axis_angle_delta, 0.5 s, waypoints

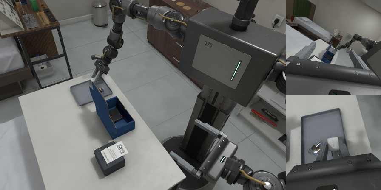R 273 -699 58, 60 -14 -79, -23 -97 0, 35. L 528 112 506, 0 -100 -7, -97 -2 26, 110. Base. Camera 861 216 1014, -53 -44 -72, -67 74 5

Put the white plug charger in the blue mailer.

right position: 3.2 8.7 6.3; rotation: 0.38 -0.35 -0.85 0.4; gripper: 1.5
left position: 0.0 0.1 0.0
base: 0.0 0.0 0.0
